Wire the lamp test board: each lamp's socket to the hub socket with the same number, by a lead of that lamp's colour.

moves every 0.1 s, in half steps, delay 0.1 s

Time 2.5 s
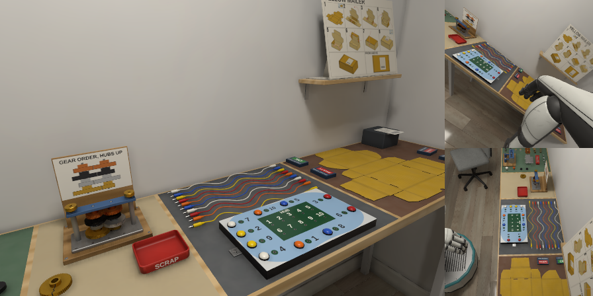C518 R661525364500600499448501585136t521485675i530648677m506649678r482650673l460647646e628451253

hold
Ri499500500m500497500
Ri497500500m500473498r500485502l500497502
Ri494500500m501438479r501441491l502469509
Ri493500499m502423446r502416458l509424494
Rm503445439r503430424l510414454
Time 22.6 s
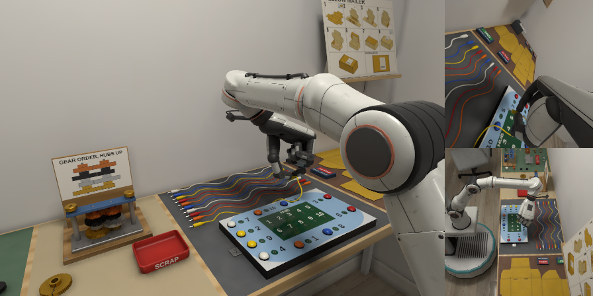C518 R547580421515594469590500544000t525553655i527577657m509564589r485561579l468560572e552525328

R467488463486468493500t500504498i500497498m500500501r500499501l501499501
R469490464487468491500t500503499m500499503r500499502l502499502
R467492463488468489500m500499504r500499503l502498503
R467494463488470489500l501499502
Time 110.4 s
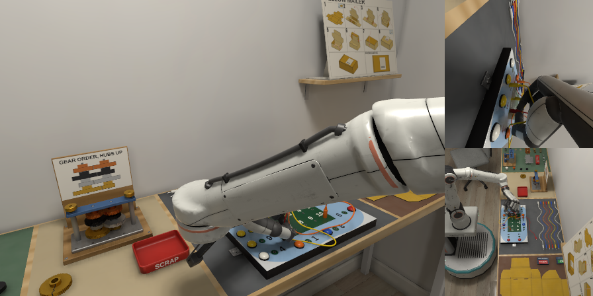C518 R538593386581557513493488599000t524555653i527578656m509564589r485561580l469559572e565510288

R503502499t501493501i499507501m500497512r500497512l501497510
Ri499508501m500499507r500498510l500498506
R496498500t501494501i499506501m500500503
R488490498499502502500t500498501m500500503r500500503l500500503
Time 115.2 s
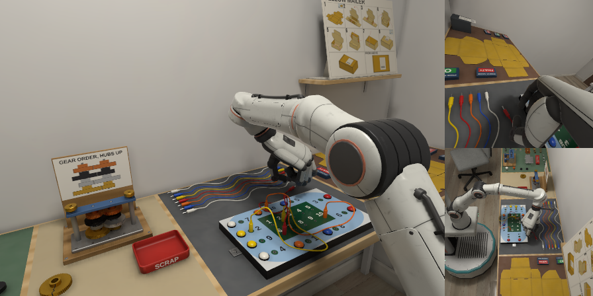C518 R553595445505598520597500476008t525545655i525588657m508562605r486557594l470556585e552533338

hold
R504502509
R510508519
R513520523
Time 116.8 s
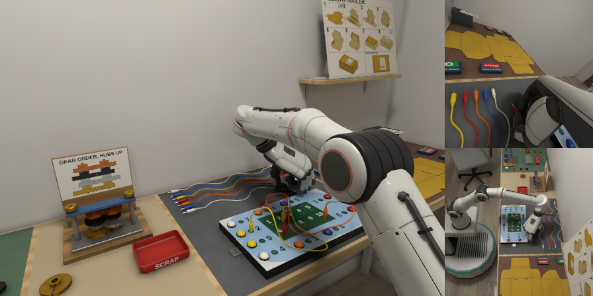C518 R555605450506598518597499476000t525551655i526582657m508562605r486557593l470556585e551538344

Rt500499499i500499499
Rt500501498i500498498m500500499r500501499l500500499
Rt500502498i500498498m500500496r500501496l500500496
Rt500503499i500496499m500500495r500500496
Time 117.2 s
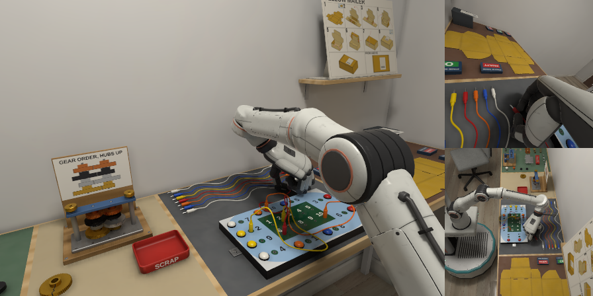C518 R555605450506598518597499476000t525552654i526580656m509562605r486557593l470556584e551538344

Rm500500495r500500496l501501496
Rm500500496r500500496l501501497
Rt500503499m500500496r500500496l501501497
Rr500501496l500501497
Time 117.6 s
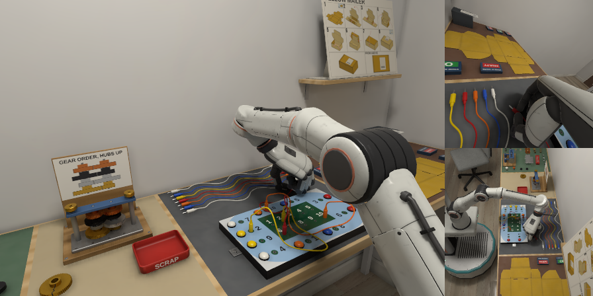C518 R555605450505598519597499476000t525552654i526578656m509562598r486558588l470557579e552538343

Ri500497499m500500498
R497508501
R497504501499498502500
R500498500496492503500
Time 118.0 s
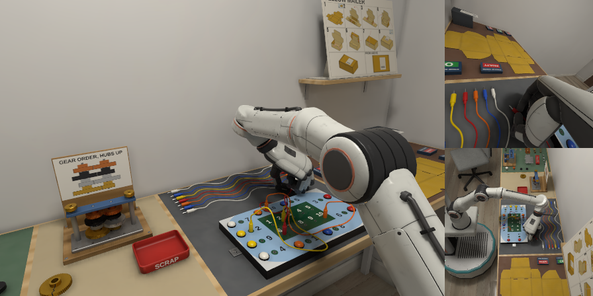C518 R555605450505598519597500476000t524553653i526578656m509562596r486558585l469558577e552538343

R501484498492482503500
R505470496486474502500
R511460488483472502500t501504499m500501498r500501498l501500499
R516458481481472502500t501505499i501496498m500501497r500501497l500501498
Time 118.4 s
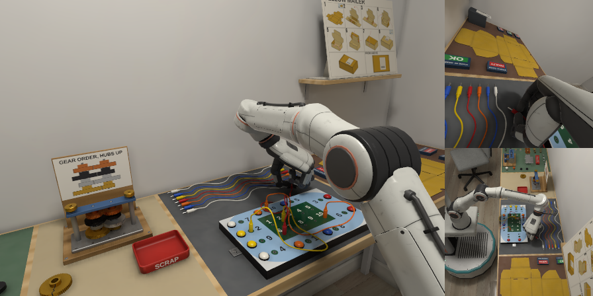C518 R555601449501599510600500491000t524553654i526577656m509562596r486558585l469558577e553537343

R517458475482470500500m500500496r500501496l500501497
R519458472480470499500t501506498i501495498m500501496l500501497
R521456468481470497500r499501497
R522458471482472495500t501506497i501494497m500501498r499502498
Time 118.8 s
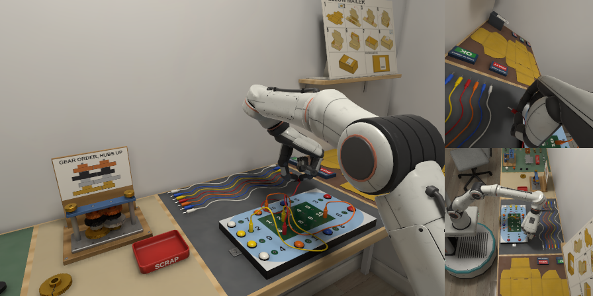C518 R559592443500600495599500513000t524553655i526577657m509563591r486559581l469559573e556531338

R521458468480472494500
R520460470480470494500
R520464470481470493500
R520466470482472491500
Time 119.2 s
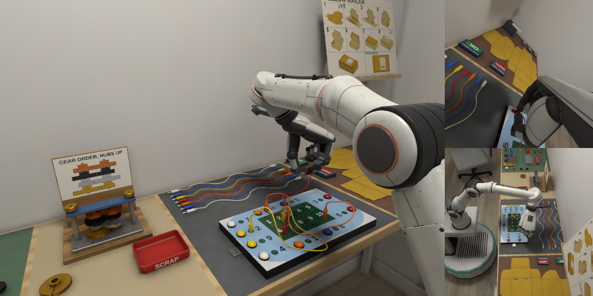C518 R564583435507598481593500535000t524553655i526577657m509564590r485561580l469559573e558527332

R518470469482472491500
R518472469483470489500
R518474469483470489500
R518478469484470487500
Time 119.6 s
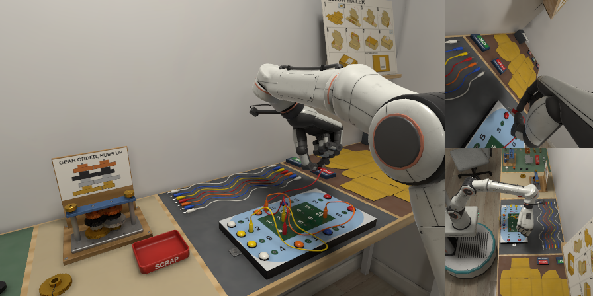C518 R569577428519594471583500556000t524553655i526577657m509564589r485561580l469559573e560522326

R518484469486470488500
R519486467487472486500
R518490469488472485500
R518492469488470485500
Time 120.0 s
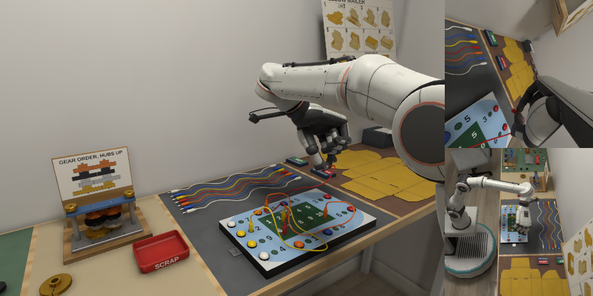C518 R574573422535587467569500573000t524553655i526577657m509564589r485561580l469559573e562518318

R519496467488470485500
R519500467490472484500
R517502468490472484500
R517502466490470484500
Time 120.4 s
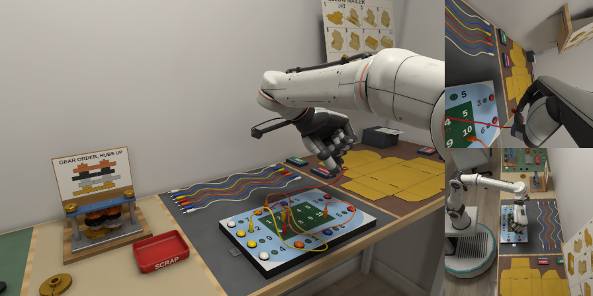C518 R579573415553579469550500587000t524553655i526577657m509564589r485561580l469559573e564514308

R517502466493470483500t501505498i500496498
R517502466494472481500
R518510469494472481500t501506497i501495498
R516520473496472482500t501504498i501496498
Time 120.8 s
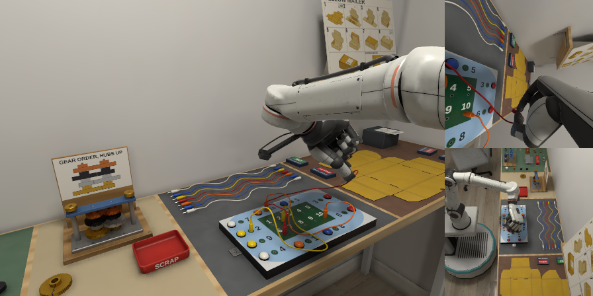C518 R583573408570568479529500596000t524553655i526577657m509564589r485561580l469559573e568511295

R510536480498472483500t500503499i500497499m500500501
R505550487497474485500m500499503r500499502l501499502
R503554495497480487500m500499504r500499503
R502550496500484491500l501499503
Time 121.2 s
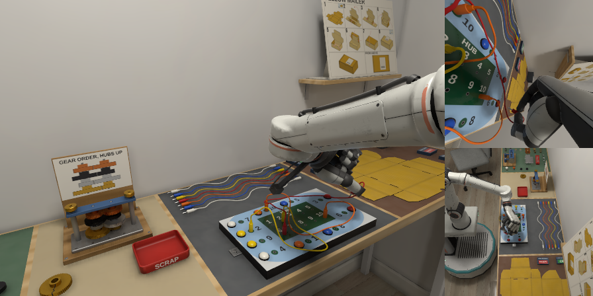C518 R586581406581558492509500600000t524553655i526577657m509563591r485560581l469558574e571510286

R501536498501488494500m500500502r500500502
R501520498500494496500
R500508500500498500500
Rm500500501
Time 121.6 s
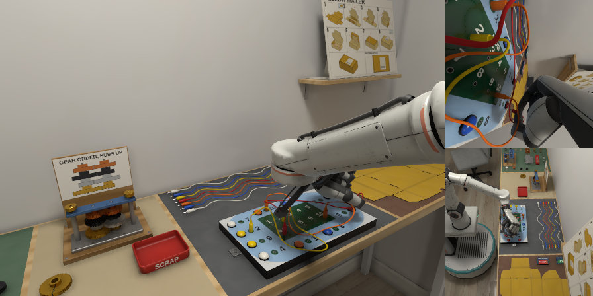C518 R586588406584554498502500600000t524553655i526577657m509563594r486560584l469558576e571510286

R501498498
R501498498500500500500
R501500498
hold
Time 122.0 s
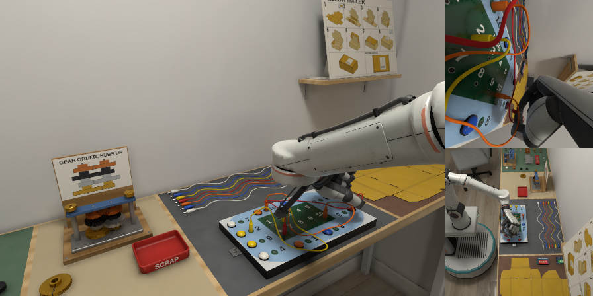C518 R586588406584555499502500600000t524553655i526577657m509562594r486560584l469558576e571510286

hold
hold
R495502502496500498500
R492504503491500495500
R489504503489500494500
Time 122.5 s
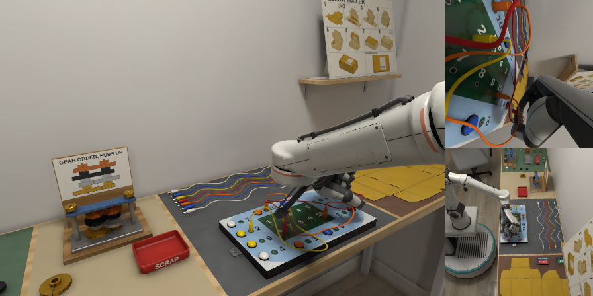C518 R585588406584554498502501600000t524553655i526577657m509562594r486560584l469558576e571510286

R489504503492500494500
R493506501496500495500
R498510499
R500510500
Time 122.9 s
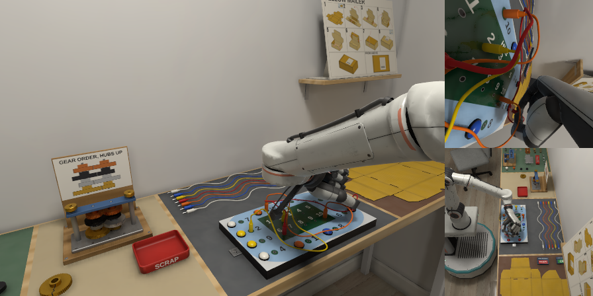C518 R583589406586550495502507600000t524553655i526577657m509562594r486560584l469558576e569510290

R500508500
R498502499499500502500
R494498499498500504500
R494498499500500504500
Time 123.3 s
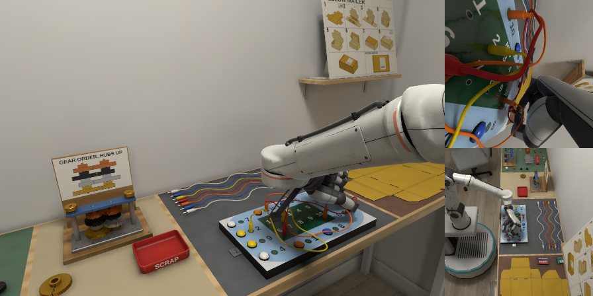C518 R583591406586551495502508600000t524553655i526577657m509562594r486560584l469558576e569510291

R494498499
R494498499501500503500
R491500500501500503500
hold
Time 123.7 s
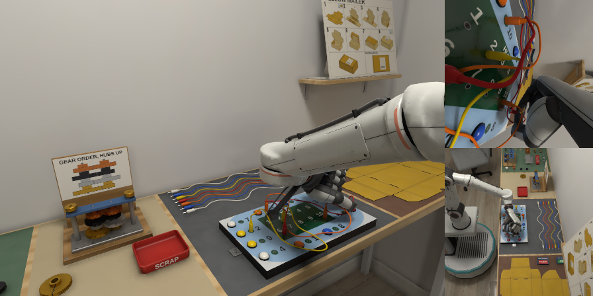C518 R581591407585553495502508600000t524553655i526577657m509562594r486560584l469558576e569510291

hold
hold
hold
hold
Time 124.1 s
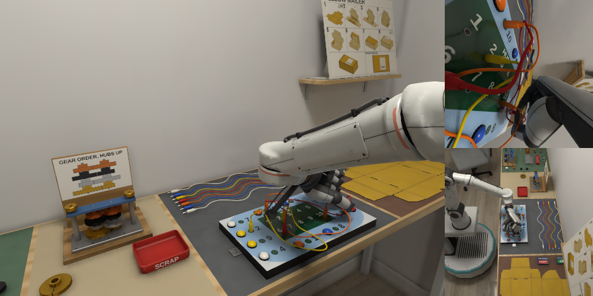C518 R580591407585553495502507600000t524553655i526578657m509562594r486560584l469558576e569510291

R502500496510500503500t501506497i501494497m500500501r500499501l501500501
R501500494521500504500t502509496i502492496m500500499r500500499l501500500
R501500494526500502500t502511495i502489494m500501498r500501498l501501498
R502502496524500501500t502513494i502487493m500501497r500501496l500501497
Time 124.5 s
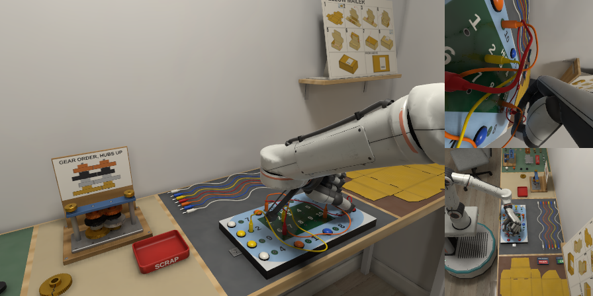C518 R580591406584555499502500600000t524553655i526578657m509562594r486559584l469558576e570510289

R502506496513500500500t503515492i503485491m500501497r500501497
R501512498t503517491i503484490m500501497r500501497l500501498
R503516499t504519490i504482489
R502518496t504519490i500481488
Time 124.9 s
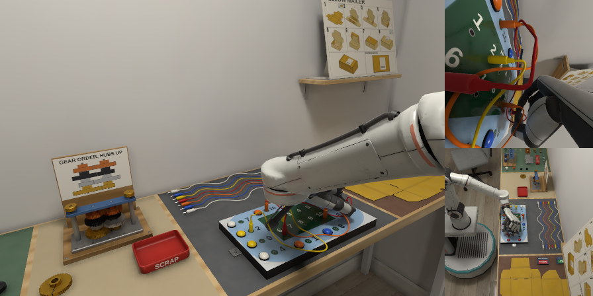C518 R580592406583555505501488599000t523554654i530577658m509564590r486561581l469559573e570510287

R502516496
R503512499500500500500t505519490i504480487
R503516499
R504516497
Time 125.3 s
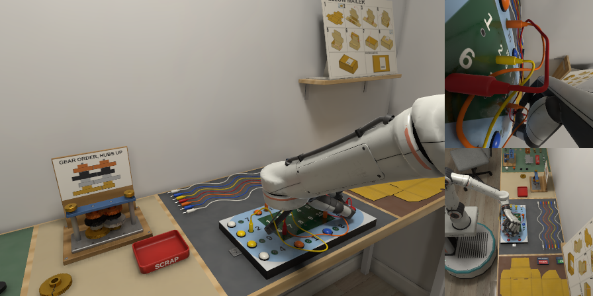C518 R580594406583555505502488599000t522555654i526578658m509564589r486561580l469560572e570510288

R504514497
hold
hold
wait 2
R504504497t506517492i504482489m500500501r499500501l501499501
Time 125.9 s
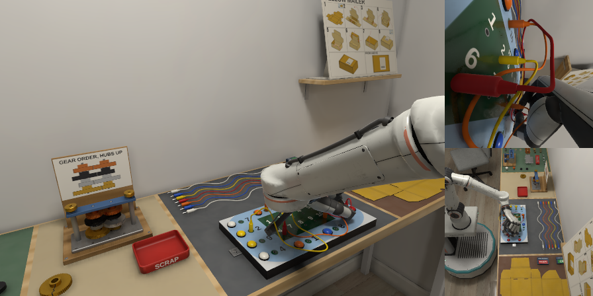C518 R580595406583555506501488599000t521555654i526578658m509564589r486561580l469560572e570510288

R504500497t505508496i502491494m500498507r500497504l500500503
R503498499t503497500i500502498m500500509r500499507l502496507
R503496499t503494501i499507499m500499513r500498508l501497510
R505490498t502493501i499507500
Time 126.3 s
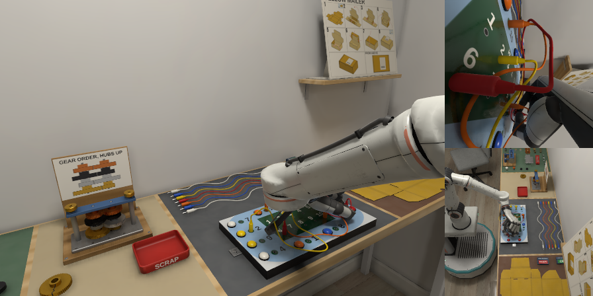C518 R581595406583555505502489599000t522555654i526578657m509563595r486559584l469558576e570510288

R507484499501500503500t501493501i499506500m500498506l500499505
R506486501i500501500m499500503r500500503
R506488501r500500503
Rr500500503
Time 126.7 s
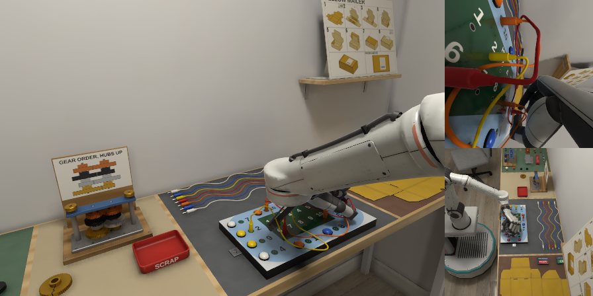C518 R582592406583556505502488599005t525547655i525586657m509561605r486558590l469555584e571510286

R503496499t500501500r500499502
Rt500502500r500499502
Rt499506500i500495500
hold
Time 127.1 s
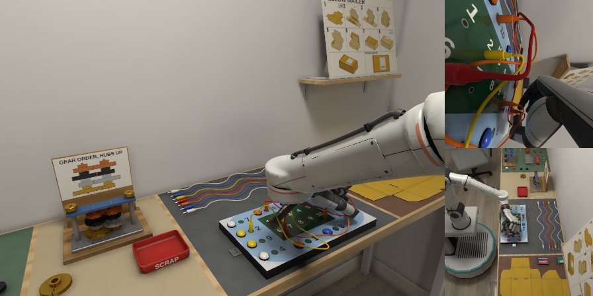C518 R582592406583556505502488599004t525548655i525585657m509562605r486557593l470555584e571510286

Rt500504500i501494500
Rt500503500i501494500
Rt500503500i500494500
Rt500504500i500499499
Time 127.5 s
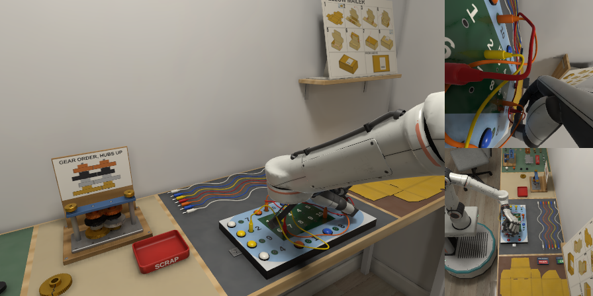C518 R582591406583556505502488599000t524553655i526579658m509562605r486557594l470555584e571510286

Rt501502498i501495497m500500499
Rt501507496i502491495m500500496r500501496l501501497
Rt501511494i502486493r500500496l501501496
Rt501512494i502487493m500500495r500500496
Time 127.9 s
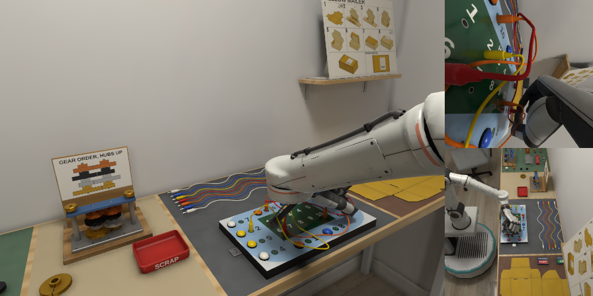C518 R582591406583556505502488599000t524554654i527577657m509562603r486557592l470556583e571510286

R503502499m500500495r500500496l501501496
R503506499r500500496
R502510496m500500496r500501496l501501497
R504516497m500500496r500501496l500501497
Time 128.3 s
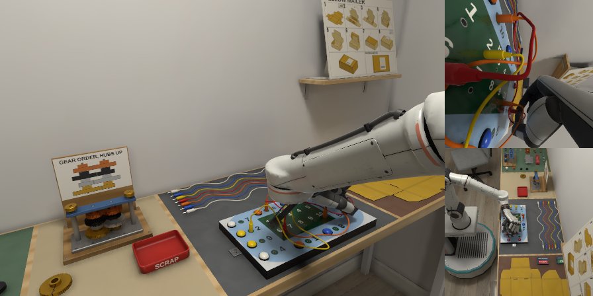C518 R582592406583556505502488599000t523555654i526577656m509562597r486557587l470557578e571510286

R504518497
R505520496m500500496r500501496l500501497
R505522496m500500496l500501497
hold
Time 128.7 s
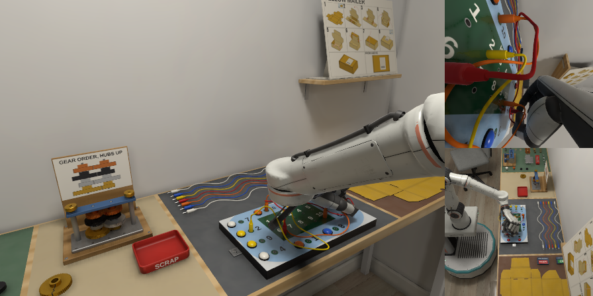C518 R582593406583556506502488599000t522556653i526577656m509562593r486558582l470558574e571510286

Rm500501497r499502498l500501498
hold
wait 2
R505508496t504508497i502489495m500501500r500501499
R505504496t504507497i502490495
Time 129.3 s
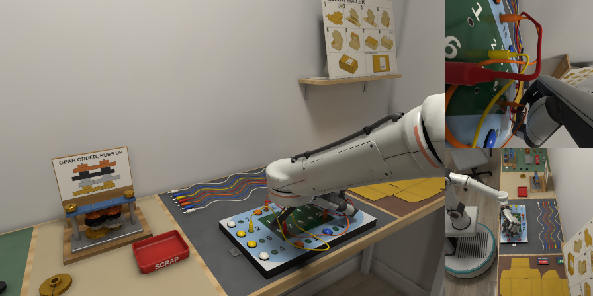C518 R582593406582556506502488599000t522556653i526577656m509563589r486560580l469559572e571510286

R505502496498500499500t503504498i501494497m500500503r500500502l501499502
R504500497t502497500i500502499m500498510r500499505l501497508
R504500497t501493501i499507500m500500510r500497512l501498508
R502500496t501492502i499508501m500499507l501498509
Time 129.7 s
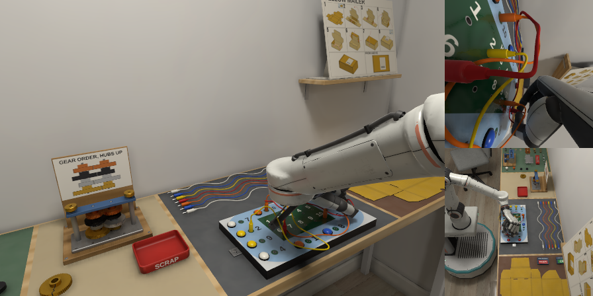C518 R583593406583556505502489599000t524554653i526579656m509562595r486560584l469557577e571510286

R494496499t500493502i499507501m500500503
R485490499499498502500t500495501i500503500m500500503r500500503l501499504
R480476499498496512500t500496501i500500499m500500503r500500502
R476462499499494524500t500496501i500501500m500500503l500500501
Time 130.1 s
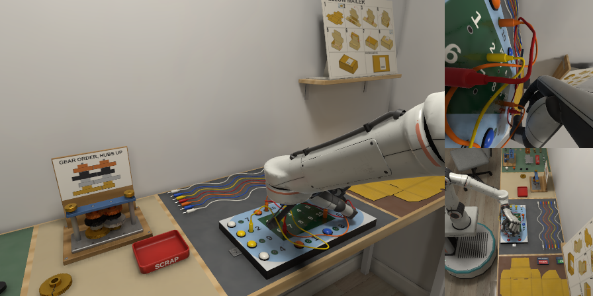C518 R580592406582557505501489599007t524546655i525587657m509562601r486558593l470556584e571510286

R465458502499492533500t500498500m500500503
R450464506497490537500t500500499m500500503
R428474512496488538500
R411484515496490538500
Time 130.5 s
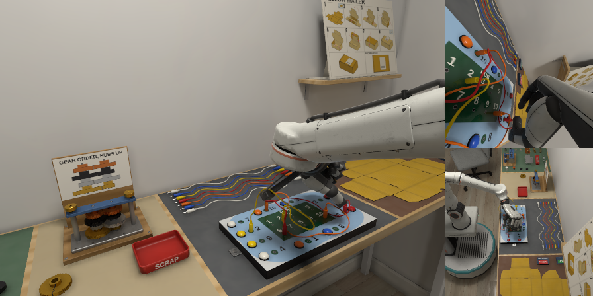C518 R570585407565575509497491600009t524544655i525588657m509562604r486558594l470556585e575510278

R403490517496490538500t500501500
R403492517496490538500
R406494517495490540500
R403496517493490539500
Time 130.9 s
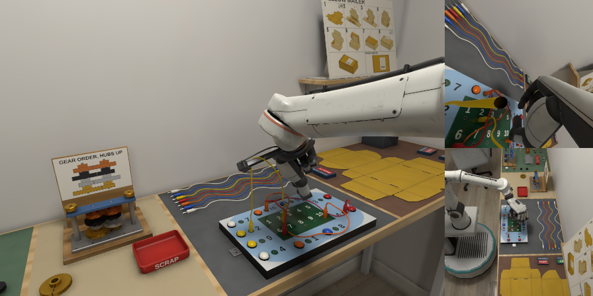C518 R548584411542590510492493599008t525545655i525588657m509562605r486558594l470556585e574510280

R405498518493490539500
R401498516492490541500
R399492513490492545500
R397490512487492547500
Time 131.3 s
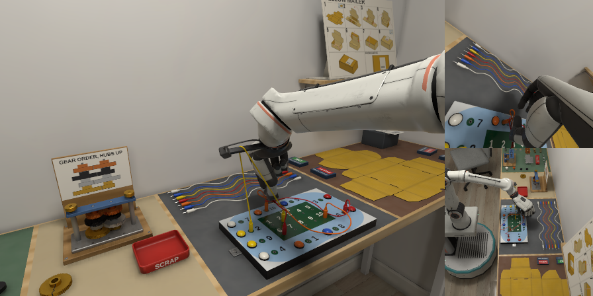C518 R527588416517598510486493599008t524545655i525588657m509562605r486558594l470556585e571510286

R397486512483494545500
R395490516479498541500
R396500518478498538500
R400522518479496536500t504503499
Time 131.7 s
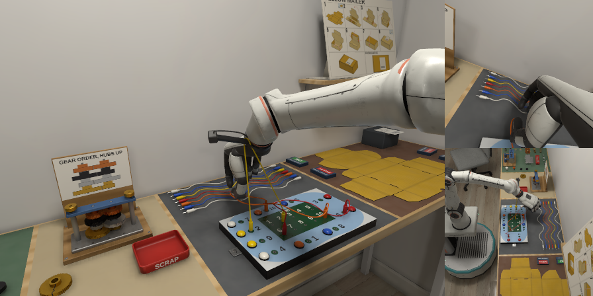C518 R503588419486599504480494598010t521543655i525588657m509562605r486558594l470556585e568510292

R409522516482496538500
R417528513485496537500t512507498
R435538507487496538500t521512498
R453548503488498537500t530515497
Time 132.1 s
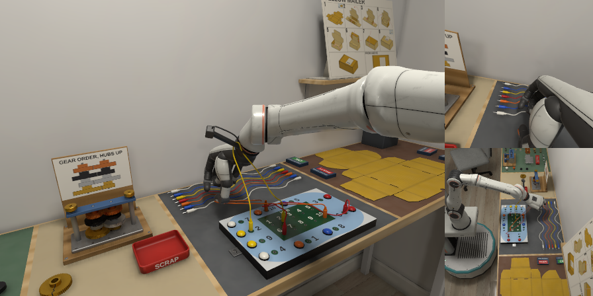C518 R487593422462592491475499597019t500535656i525588657m509562605r486558594l470556585e564513304

R464550499490502528500t534519495
R493540501493504517500t504504499
R505514498t494497501
R506506497500502504500t491494502
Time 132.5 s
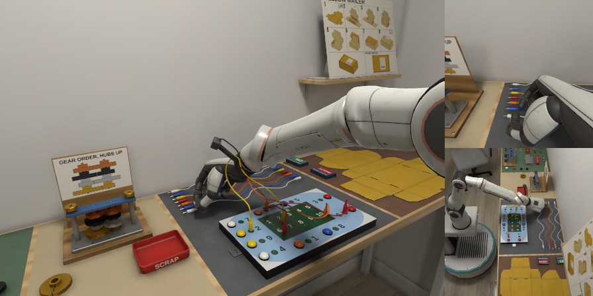C518 R480600422447583485473500596003t532550653i525588657m509562605r486558594l470556585e562515310

hold
hold
hold
hold
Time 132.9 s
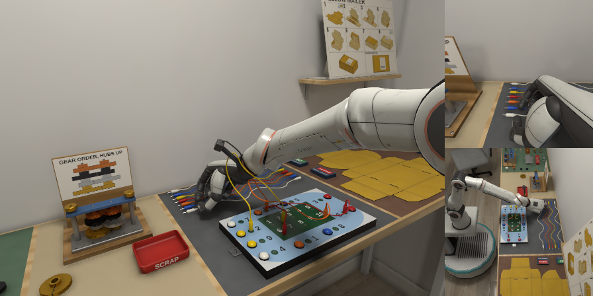C518 R480601422446583486474500597008t525545654i525588657m509562605r486558594l470556585e562515310

R493500492506500501500
R484502487514500503500
R480506483518500505500
R479510480520502506500
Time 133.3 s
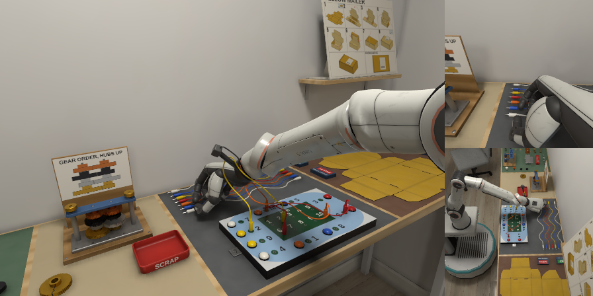C518 R478602421445583491474493596008t525545654i525588657m509562605r486558594l470556585e562514308

R489516483
R500518487500502500500
R508510488489500499500
R513506484484500496500
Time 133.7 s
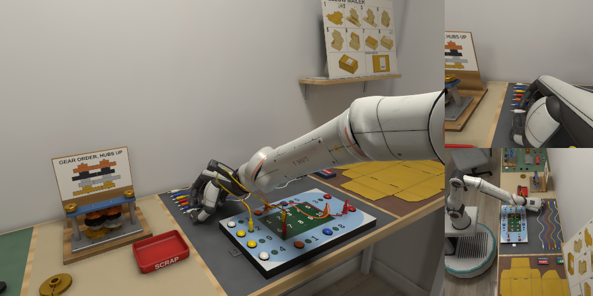C518 R476605418443582496475487596007t526547654i525588657m509562605r486558594l470556585e562513306

R515506485482500495500t498498501
R512504486486500497500
R509502491490500497500t498497502
Rt498497502
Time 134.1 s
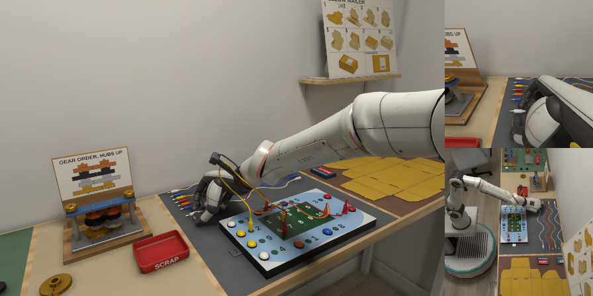C518 R478605415445583487476499597007t525546654i525588656m509562605r486558594l470556585e563513306

Ri499500500
Rt498499501
Rt499505500i500495500
hold
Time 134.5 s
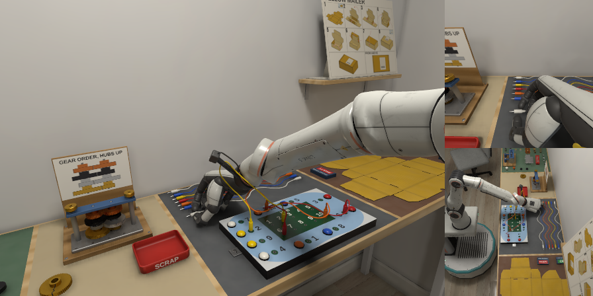C518 R479605415446583486475500597008t525546654i525588656m509562605r486558594l470556585e563513306

R501504498
Rt499503500i500495500
hold
Rt499502500i500495500
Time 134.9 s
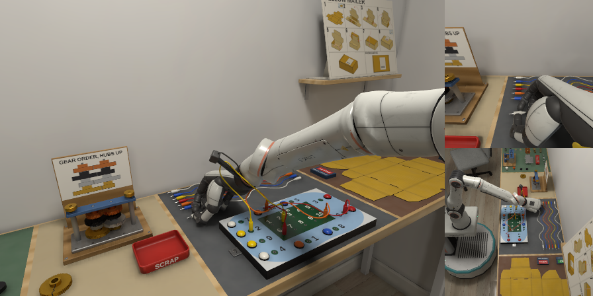C518 R479605415446583486475500597000t525550654i526582657m509562605r486558594l470556585e563513306

Rt499503500i500495500
Rt499503500i500498500
Rt499501500i500498499
Rt500504499i501496498m500500497r500500497l501500498
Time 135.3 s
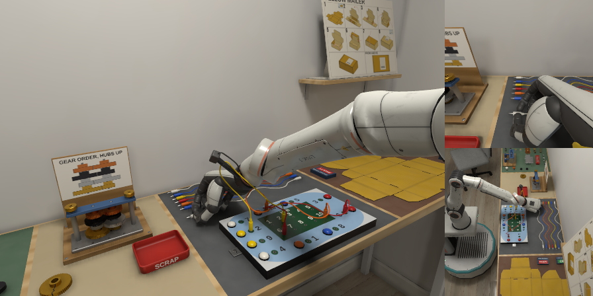C518 R479605415446583486475500597000t525552655i526578657m509562605r486558594l470556585e563513306

Rt500506498i501494497m500499495r500500496l501501496
Rr500500496
Ri501495498m500500495r500500496l501501496
Rm500500495r500500496l501501497
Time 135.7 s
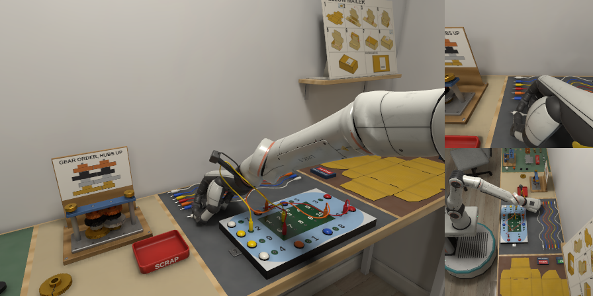C518 R479605415446583486475500597000t526552654i526577656m509561600r486558590l470557581e563513306

Rr500500496l500501497
Rm500500496r500501496l500501497
Rm500500496r500501496l500501497
hold
